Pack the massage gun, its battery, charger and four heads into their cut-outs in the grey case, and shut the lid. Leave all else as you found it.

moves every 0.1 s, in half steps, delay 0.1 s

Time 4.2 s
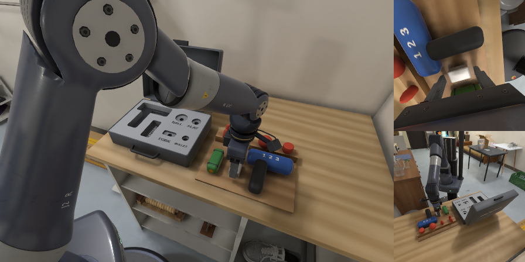C542 R529620342500600500460500408069e476511300

R498498499500500500460
R498498499500500500460
R498498499500500500490
R501498498500500500490
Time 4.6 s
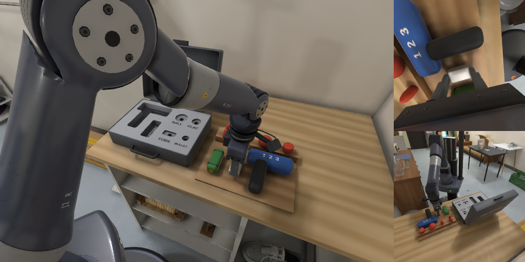C542 R529620342500600500460500408049e476511300

R500484500501500498490
R497458500
R489438506500494500500
R480432517500482500500
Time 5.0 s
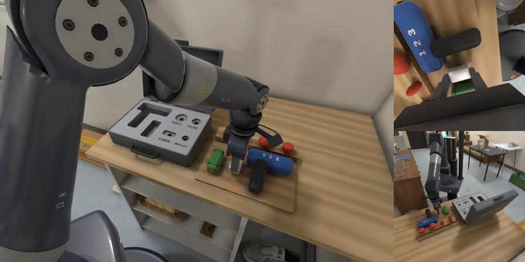C542 R529615342500600500460500408049e475509298

R468442528500472500500
R457452537500466500500
R452468543499464502500
R449480546500464503500
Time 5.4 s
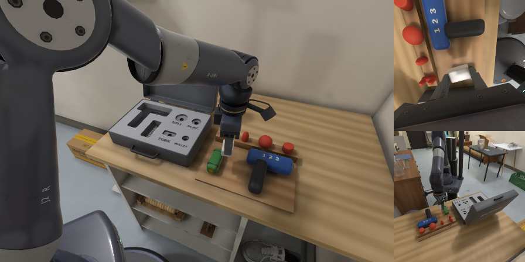C542 R521603349501600500481500402049e468505297

R448490547502466501500
R446494549502466501500
R445498550500464500500
R446500549500464500500
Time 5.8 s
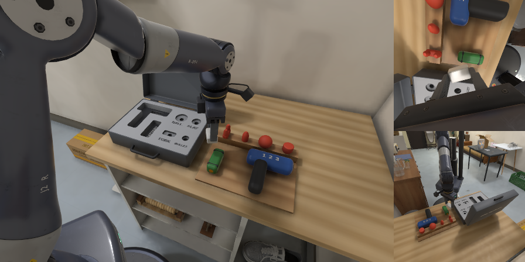C542 R510601360500600500508500400049e463504301

R446498549502464501500
R445498548502464501500
R445498548500464500500
R445498550500464500500
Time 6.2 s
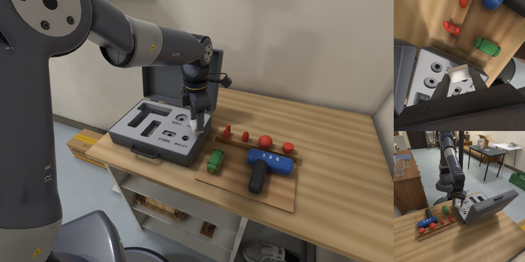C542 R498601371500600500534500406049e459506306

R446498549502466501500
R446498549502466501500
R448498547502464501500
R446498549500464500500
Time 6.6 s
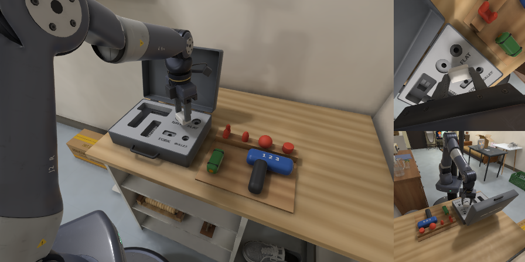C542 R487601383500600500558500419049e455508312

R446498549500466500500
R446498549502466501500
R448500547502464501500
R448500547502464501500
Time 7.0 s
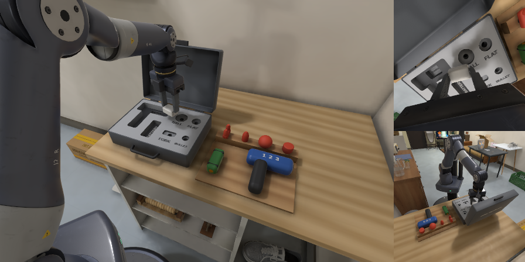C542 R475601394500600500578500437049e451511319

R444502549500468500500
R444504549500472500500
R453510541503480500500
R465518531
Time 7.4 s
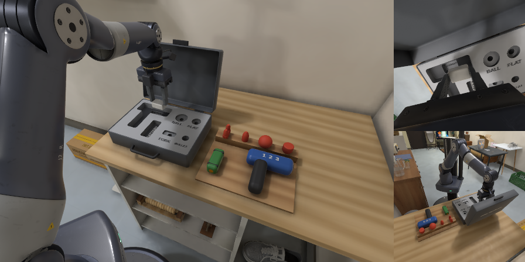C542 R463602406500600499590500457049e446517326

R481516518
R493508505500500500500
R498500499
hold
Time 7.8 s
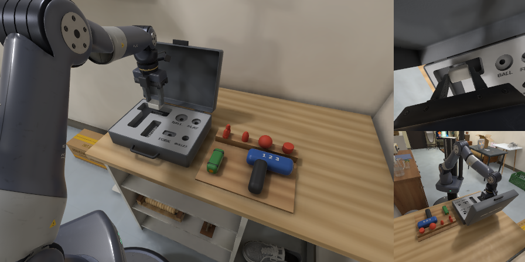C542 R460605409500600500591500459049e444520330

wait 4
R495500493502498501500
R489504491
R491516492
R497530497
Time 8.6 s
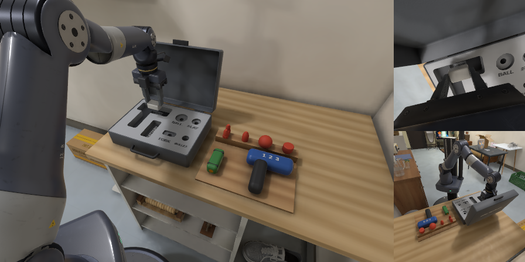C542 R459606408500600501591501459049e444519329

R501536498
R500536497
R500534497
R500532497
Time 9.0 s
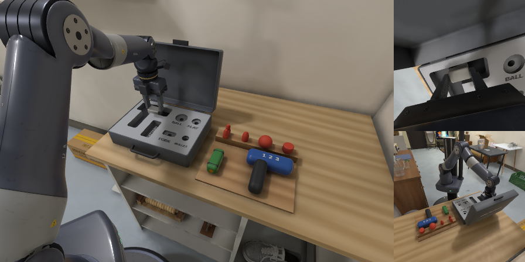C542 R458613408500600500591501459049e444521331

R500518497
hold
hold
R501498498500498500510
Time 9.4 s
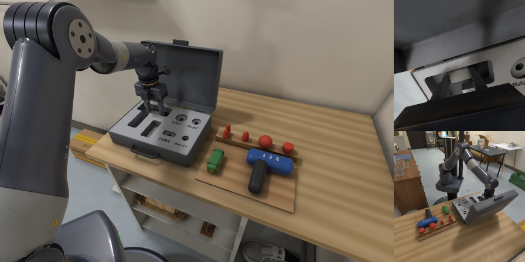C542 R458618408500600501591501459049e444523332

R501498498500498500509
hold
hold
R498494499
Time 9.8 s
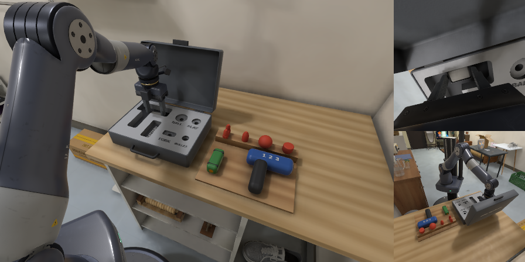C542 R459618408500600501592501460058e444523332

R498472499
R502446494
R520432483
R542432468
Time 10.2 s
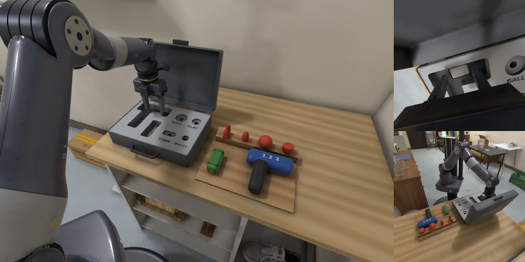C542 R459612408500600501592501460058e444520330

R561452452
R573474441
R579490437
R581496435
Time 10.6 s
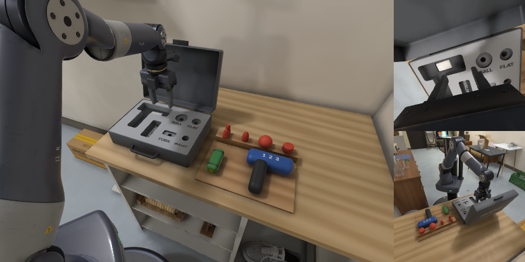C542 R471602398500600501592501460058e448513322

R582498434
R582498434501502498500
R582498437
R582498437500500500500
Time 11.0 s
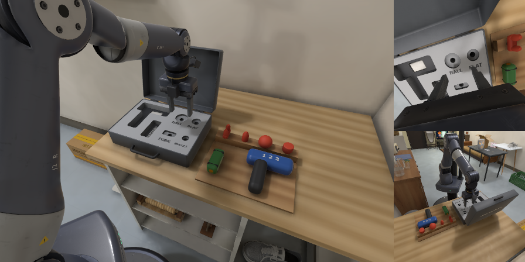C542 R488601384500600501592501460058e455509313

R581498435
R581498435
R581498435
R579498437
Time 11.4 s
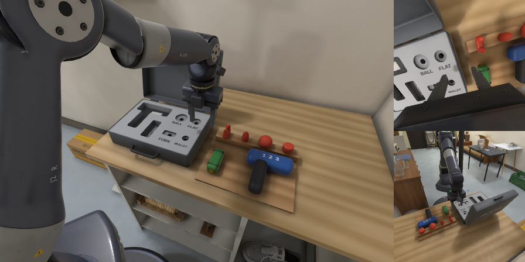C542 R506601370500600501592501460058e462507307

R581498435
R581498435
R582500437
R582500437
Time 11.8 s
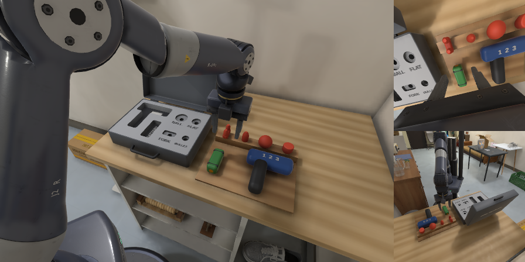C542 R524601356500600501592501460058e469507301

R579500437
R573498441
R557498454
R540498466
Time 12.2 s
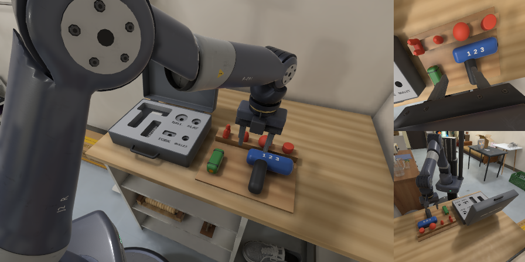C542 R541601343500600501592501460058e477510297

R520498483
hold
hold
hold
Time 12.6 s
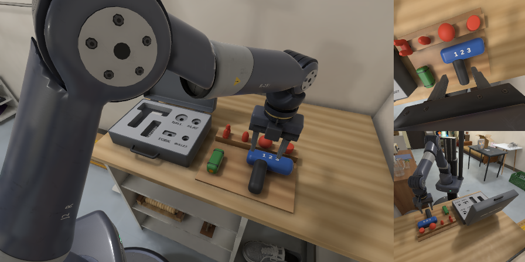C542 R547601338500600501592500460058e480511295

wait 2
R497522497
R498546496
R498562496
R498562499
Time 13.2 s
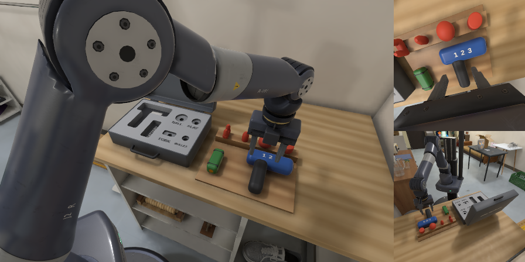C542 R546607338500600501592500460058e481513296

R498552499
R498532499
R498516496
hold
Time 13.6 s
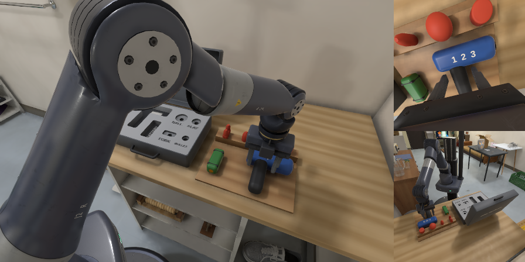C542 R546618338500600501592500460058e485516298

R498498499
hold
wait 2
R500498497500500500460
R500498497500500500460
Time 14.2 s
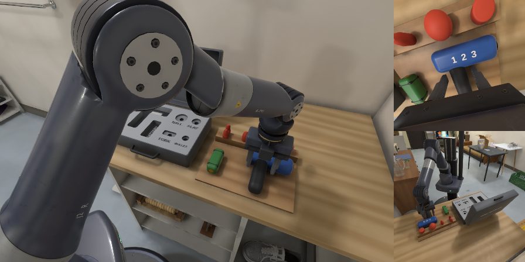C542 R546618338500600501592500460057e485516298

R500498500502500501460
R500498500502500501460
R498498499501500498490
R498498499501498498490
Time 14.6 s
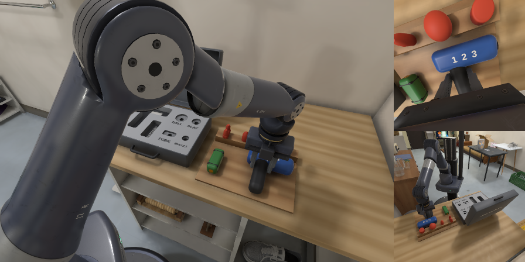C542 R546618338500600501591501460038e485516298

R498482499500498500490
R497454500500500500500
R484428510
R463414521
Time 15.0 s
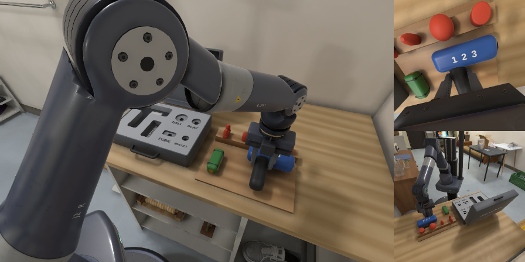C542 R546613339500600501592501460038e484515298

R441422534
R424446545
R414472552
R410486554
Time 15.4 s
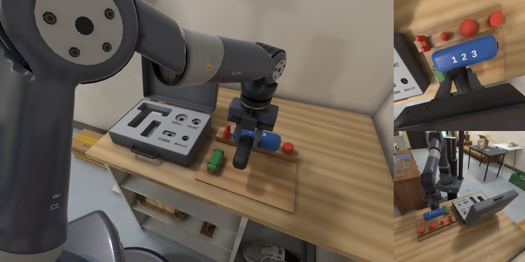C542 R532599347500600501592500460038e473508297

R407492554
R407494554
R410496554
R407496554
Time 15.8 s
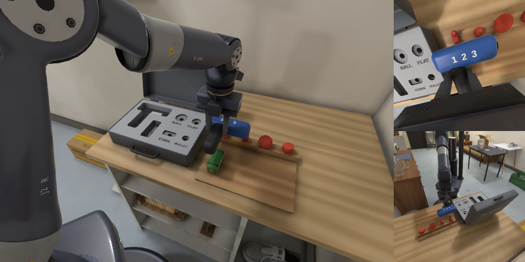C542 R512598360500600501592500460038e464504300

R408496553
R407494554
R410494554
R409496556
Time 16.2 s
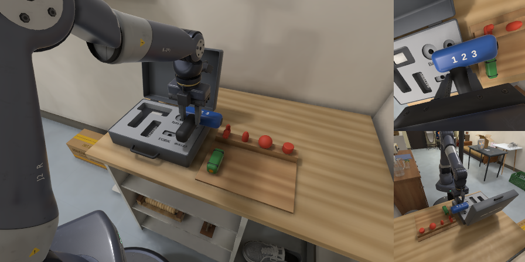C542 R492598373500600501592501460038e456504304

R410496554
R410496554
R410496554
R410498554
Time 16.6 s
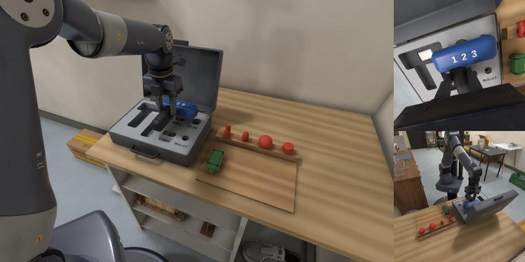C542 R473599385500600501592501460038e448505310

R410500554501500498500
R413506551
R429512541
R455522527
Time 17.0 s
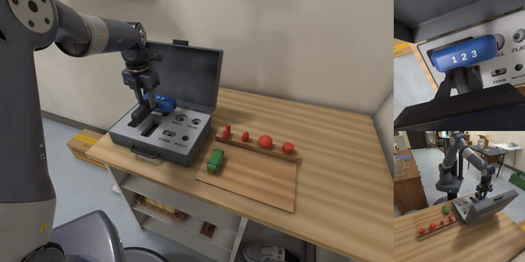C542 R453600397500600501592500460038e441509318

R478520513
R495506503500500500500
R500498497
hold
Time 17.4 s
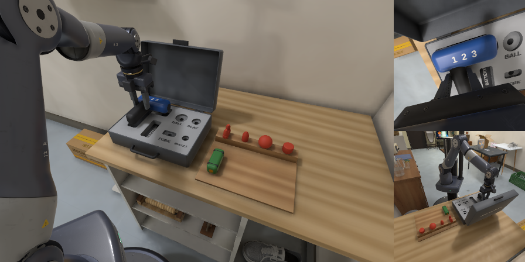C542 R449604400500600501592501460038e439512322

hold
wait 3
R500498500501500498500
R499502502
R500512500
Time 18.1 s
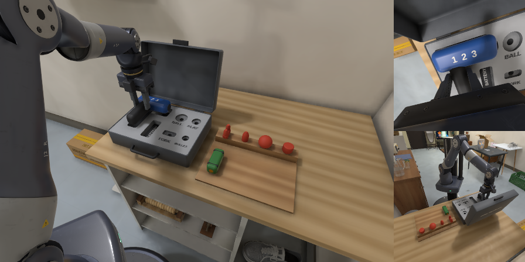C542 R449604400500600501592500460038e439512322

R500522500
R500528497
R500526497
R500514497
